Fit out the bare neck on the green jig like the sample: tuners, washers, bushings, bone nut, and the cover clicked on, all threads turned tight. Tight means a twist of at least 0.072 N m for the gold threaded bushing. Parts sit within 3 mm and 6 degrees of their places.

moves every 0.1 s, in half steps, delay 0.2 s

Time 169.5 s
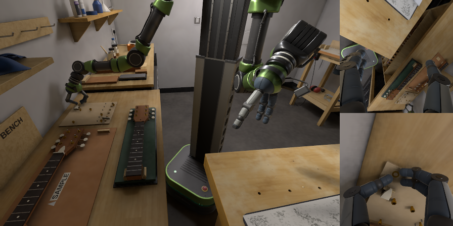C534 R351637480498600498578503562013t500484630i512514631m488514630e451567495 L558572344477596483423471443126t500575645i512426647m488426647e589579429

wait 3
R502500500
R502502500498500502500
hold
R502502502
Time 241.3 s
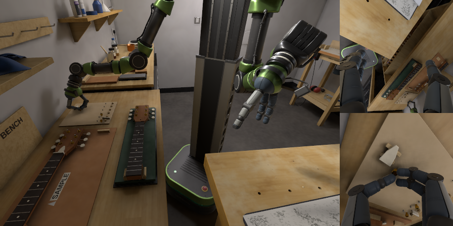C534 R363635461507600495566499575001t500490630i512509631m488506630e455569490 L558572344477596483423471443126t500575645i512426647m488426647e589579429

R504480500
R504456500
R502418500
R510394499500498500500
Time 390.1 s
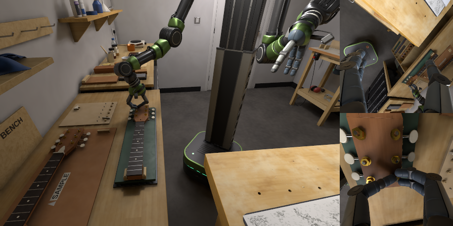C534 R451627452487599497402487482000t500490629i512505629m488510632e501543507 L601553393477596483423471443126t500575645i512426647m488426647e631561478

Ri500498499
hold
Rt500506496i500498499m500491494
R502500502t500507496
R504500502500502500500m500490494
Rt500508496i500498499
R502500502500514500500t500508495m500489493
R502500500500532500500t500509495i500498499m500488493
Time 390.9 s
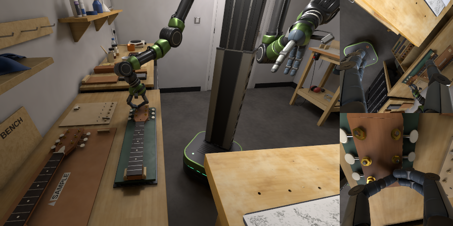C534 R452627452487599498402487483000t500491629i512503628m488511632e501543507 L601553393477596483423471443126t500575645i512426647m488426647e631561478

R500500500500550500500i500498499
R498500500500558500500m500487492
R498500502500558500500t500509494i500497498m500486491
R498500502500554500500
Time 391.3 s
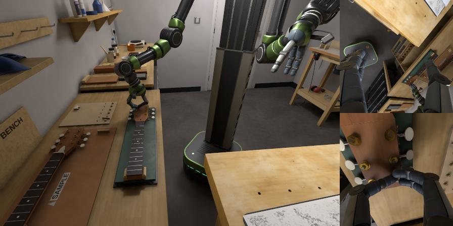C534 R451627452486599501401486504000t500492629i512502628m488511632e502544509 L601553394477596483423471443126t500575645i512426647m488426647e631561478

R500500502500550500500t500510494i500497498m500485491
R500500502500548500500
R500500502500548500500t500511493i500497498m500483490
R498500504500548500500
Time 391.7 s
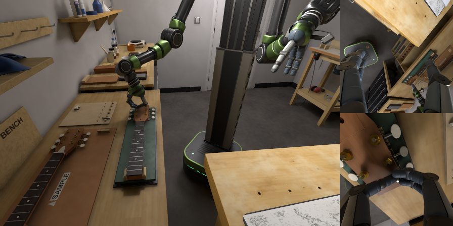C534 R451627452487599505406486531000t500492629i512501627m488512632e503545511 L601553393477596483423471443126t500575645i512426647m488426647e631561478

R500500504500548500500t500512492i500496497m500482488
R500500504500546500500
R502500504500546500500
R502500506498546500500t500512492i500495497m500481487
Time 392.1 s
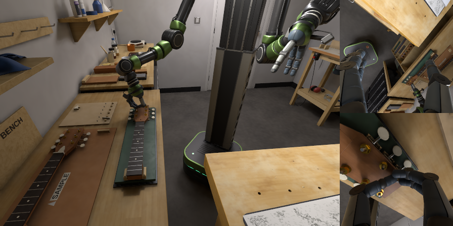C534 R450627451489599508417486554000t500493629i512501627m488512632e504547512 L601553393477596483423471443126t500575645i512426647m488426647e631561478

R504500506498540500500
Rt500513491i500494496m500480486
hold
hold
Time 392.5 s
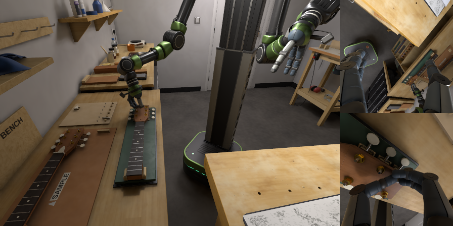C534 R450627452491599509431487571000t500493628i512500627m488512632e506548515 L601553393477596483423471443126t500575645i512426647m488426647e631561479

Rt500514490i500493496m500478485
hold
R502498502
Rt500516489i500493494m500477483
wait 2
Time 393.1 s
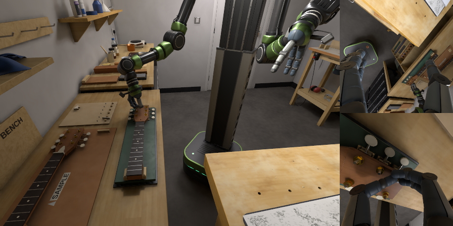C534 R450627452491599510432487572000t500493628i512499627m488512632e506548515 L601553394477596483423471443126t500575645i512426647m488426647e631561479

Rt500517488i500492494m500476482
R502498502
Rm500475481
hold
Rm500475482
Rt500508494i500497497m500487492
R504500504t500499500i500501500m500499500
R506500506t500497500i500503500m500502500
Rt500496500i500504500m500503500
Rt500495500i500504500m500505500
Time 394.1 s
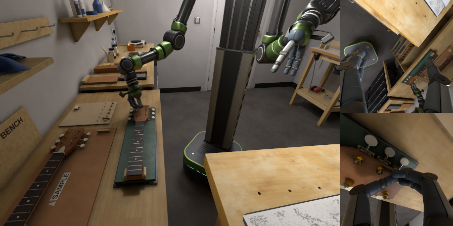C534 R450627452491599510432487572000t500492628i512500627m488512633e506548515 L601553393477596483423471443126t500575645i512426647m488426647e631561478

Rt500494500i500511502m500504499
Rt500496501i500511503m500500499
hold
Rm500498499
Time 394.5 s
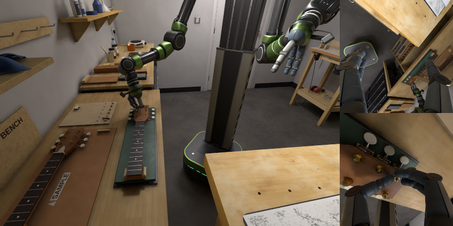C534 R450627452491599510432487572009t500486629i512508628m488516632e506549515 L601553394477596483423471443126t500575645i512426647m488426647e631561478

hold
R502496502i500501501
R502492502
hold
hold
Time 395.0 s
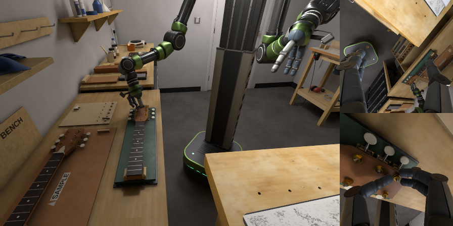C534 R450627452491599510432487572012t500485629i512514630m488514631e507549515 L601553393477596483423471443126t500575645i512426647m488426647e631561478

hold
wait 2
R500498502502480502500
R502500502502456502500
R502500502502428502500
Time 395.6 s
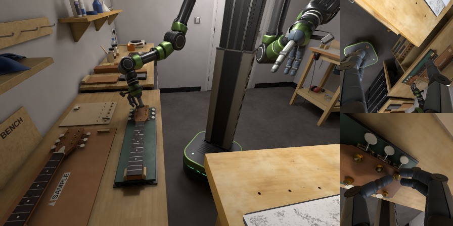C534 R450627452491599510431487571012t500485629i512514631m488514631e507549515 L601553393477596483423471443126t500575645i512426647m488426647e631561478

R504500500500408500500
R506498498500396500500
R508498501500392498500
R508498501500402498500
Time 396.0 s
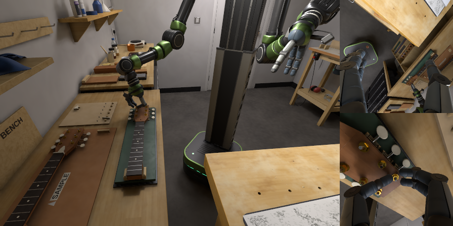C534 R450627452487599506410485541012t500485629i512514631m488514631e504547513 L601553393477596483423471443126t500575645i512426647m488426647e631561478

R508500502502418498500t500504500i500496500m500495500
R506500500500446500500t500505500i500495500
R504500502t500505500i500495500m500495500
Rt500505500i500495500m500495500
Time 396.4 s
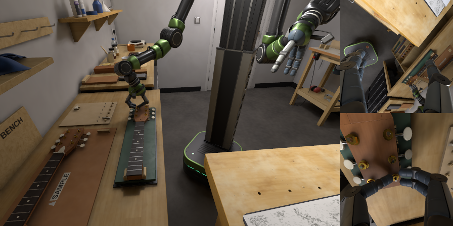C534 R451627452486599499402486488006t500488629i512511631m488511631e502543508 L601553393477596483423471443126t500575645i512426647m488426647e631561478

Rt500499500i500495500m500499500
Rt500501499i500499499m500498498
Rt500504497i500499498m500496497
Rt500505497i500499498
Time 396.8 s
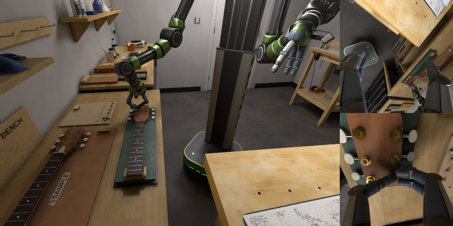C534 R451627452486599498403486483001t500490629i512506630m488510631e502543507 L601553394477596483423471443126t500575645i512426647m488426647e631561478

Rt500505497i500498499m500495497
Rt500506497m500494497
Ri500498499
Rt500507496m500493496
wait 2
R502498502t500508495i500498499m500491495
R504500502500502500500t500509495
Ri500498499m500490495
R504500502500506500500t500510494i500498499m500489494
R502498502500522500500i500498499
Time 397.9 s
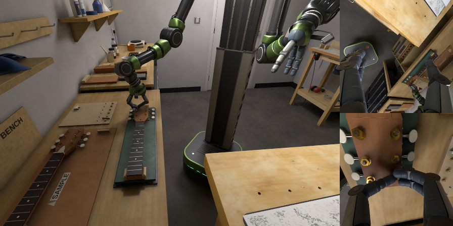C534 R451627452486599498402486483000t500491629i512503628m488511632e502543508 L601553393477596483423471443126t500575645i512426647m488426647e631561478

R500498500500542500500t500510493i500498499m500488493
R498500500500554500500t500510493m500487492
R498500500500558500500t500511493i500497499m500486492
R498500502500556500500
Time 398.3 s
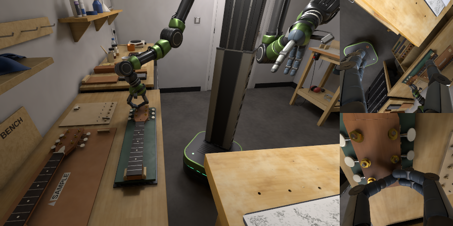C534 R452627452486599500401486497000t500492629i512502627m488511632e502544509 L601553393477596483423471443126t500575645i512426647m488426647e631561478

R498498502500552500500t500511493i500497498m500485491
R498500502500550500500
R498500502498548500500t500512492i500496497m500483489
R498500502498546500500
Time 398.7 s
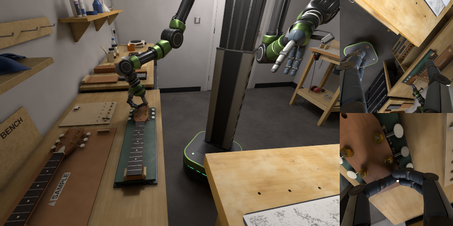C534 R451627452486599504404485523000t500492629i512501627m488512633e503545510 L601553394477596483423471443126t500575645i512426647m488426647e631561478

R498500504498546500500
R498500502500546500500t500513491i500496497m500481487
R498500504500546500500
R496498502500546502500
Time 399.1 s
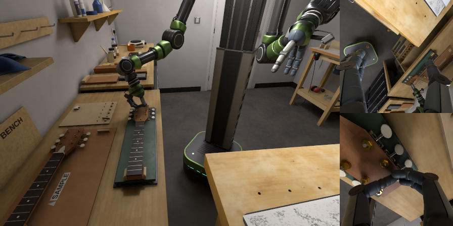C534 R451627452488599507413486546000t500492629i512500627m488513633e504547512 L601553393477596483423471443126t500575645i512426647m488426647e631561478

R496498502498544502500t500514491i500495497m500480486
R496498502498532502500
hold
Rt500515490i500494496m500479485
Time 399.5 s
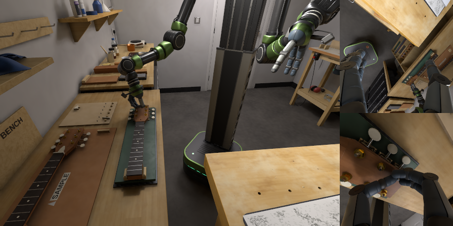C534 R451627452490599510427485567000t500492628i512500627m488512633e506548514 L601553393477596483423471443126t500575645i512426647m488426647e631561478

R498498500500502500500
Rt500516489m500478484
hold
Ri500493495m500477483
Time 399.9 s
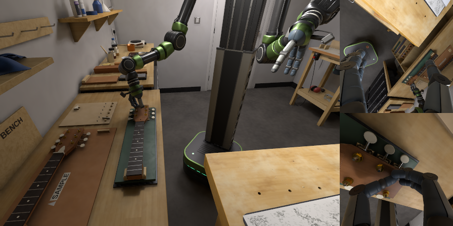C534 R451627452491599511433486573000t500493628i512499627m488512633e507549515 L601553393477596483423471443126t500575645i512426647m488426647e631561478

R496498502500508502500
R496498502500524502500t500517488m500476482
R496498502500536502500
R496500502500544500500t500518487i500492494m500475481
R494500504498546500500
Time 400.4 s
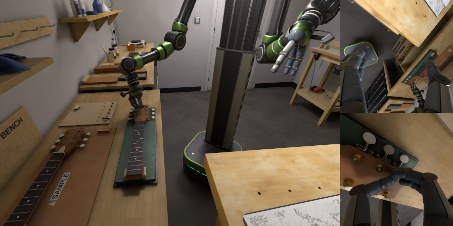C534 R451627452491599512438485577000t500493628i512499626m488512633e508550516 L601553393477596483423471443126t500575645i512426647m488426647e631561478

R494498504498548502500
R496498504498546502500t500518486i500491493m500474479
R496500504500546502500
R496500504500546500500
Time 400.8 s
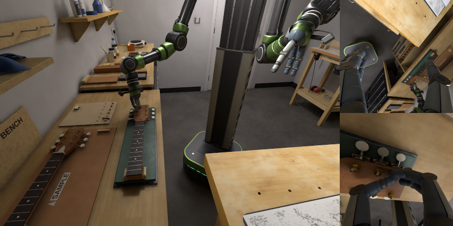C534 R450627453494599513459486590000t500493628i512499626m488512633e510551518 L601553393477596483423471443126t500575645i512426647m488426647e631561478

R496500504500548500500t500520486i500491493m500473478
R498498504500540502500
R498498504500526502500t500520485i500490492m500472477
hold
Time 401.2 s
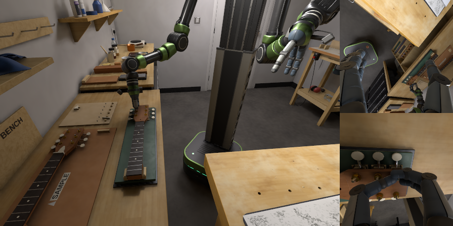C534 R450627453498599514483486597000t500493628i512498626m488512633e512552519 L601553393477596483423471443126t500575645i512426647m488426647e631561478

Rt500521484m500471476
hold
R498500504500502500500t500522483i500489491m500471474
hold
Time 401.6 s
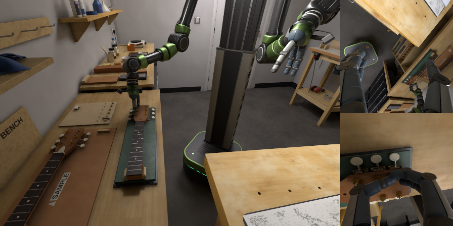C534 R450627453498599514490485598000t500493628i512498626m488512633e512552519 L601553393477596483423471443126t500575645i512426647m488426647e631561478

hold
R500498502500500500500
hold
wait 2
R500498502t500521484m500470473
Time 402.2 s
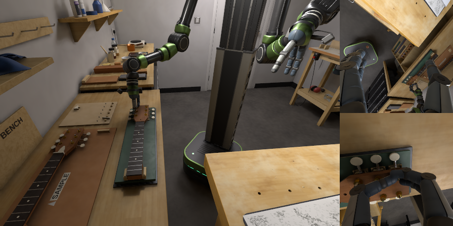C534 R450627453499599514491485598000t500493628i512497626m488513633e512552519 L601553393477596483423471443126t500575645i512426647m488426647e631561478

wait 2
Rt500520484i500490491
Rt500519486i500491492m500472478
Rt500509494i500496497m500484490
Rt500498500i500501500m500499500
Rt500496500i500503500m500502500
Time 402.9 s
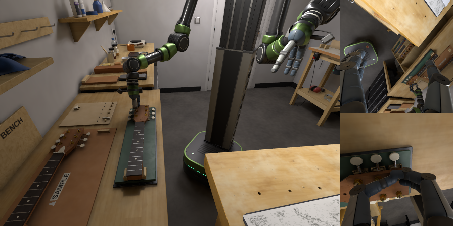C534 R450627453499599515490485598000t500493628i512497626m488512633e512552519 L601553393477596483423471443126t500575645i512426647m488426647e631561478

Rt500495500i500505500m500504500
Rt500494500i500505500m500505500
Rt500494501i500513503m500503499
Ri500512503m500500498
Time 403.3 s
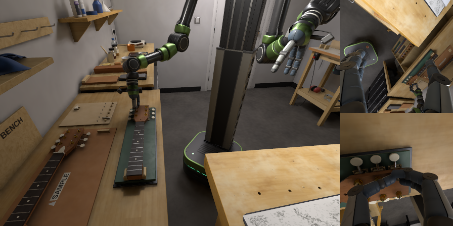C534 R450627453499599515491485598000t500490628i512500626m488514633e512552519 L601553394477596483423471443126t500575645i512426647m488426647e631561478

Ri500509503m500498498
R502486502500498500500t500499501
R502464502500492500500t500500501i500502501
R502446500500470496500
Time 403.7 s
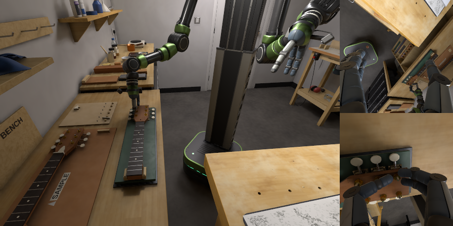C534 R450627453499599514491485599013t500484629i512513630m488515631e512552519 L601553393477596483423471443126t500575645i512426647m488426647e631561478

R506442496501438490500
R508452493501408484500t500501500
R511466489499386482500
R513480489497374484500
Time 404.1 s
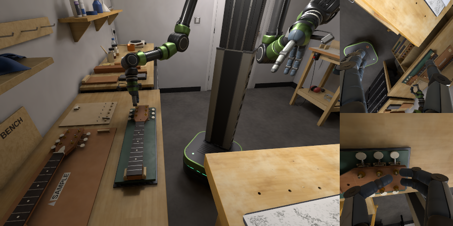C534 R450621453498599515478485596013t500484630i512514630m488514631e511552519 L601553394477596483423471443126t500575645i512426647m488426647e631561478

R515488487493370490500
R517492489486370505500
R519494491477374523500
R520496493472378534500
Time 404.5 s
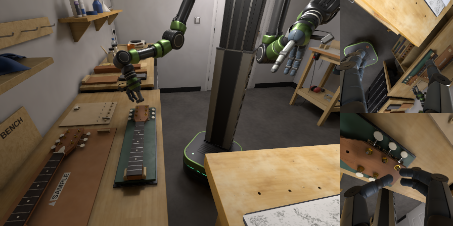C534 R452617450496599511418490556012t500485629i512514630m488514631e503546511 L601553393477596483423471443126t500575645i512426647m488426647e631561478

R520498493473378542500
R519498491485376541500
R517500489502374536500
R515498487516372533500
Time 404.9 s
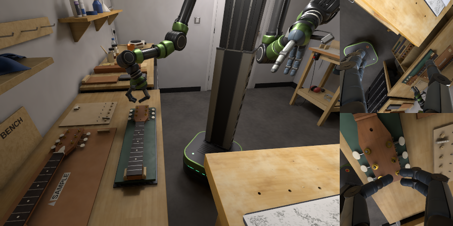C534 R454616449477597488403477495012t500485629i512514630m488514631e512551516 L601553394477596483423471443126t500575645i512426647m488426647e631561479

R515500485526372530500
R515498485532372526500
R515498487537372524500
R515496487539374516500
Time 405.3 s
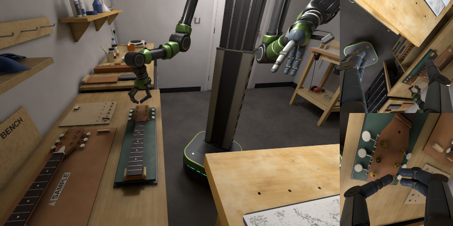C534 R456616446472593477435464433012t500485629i512514630m488514631e515551513 L601553393477596483423471443126t500575645i512426647m488426647e631561478

R515498487546374507500
R511496487551378493500
R509498485557382480500
R507498484558384470500
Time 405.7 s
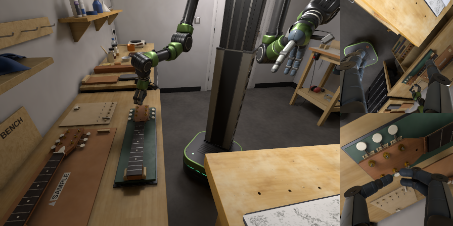C534 R458616444478595479489476404012t500485629i512514630m488514631e517550510 L601553393477596483423471443126t500575645i512426647m488426647e631561478

R509498485550382465500
R511498487536378468500
R513498489520374475500
R515498491505370480500
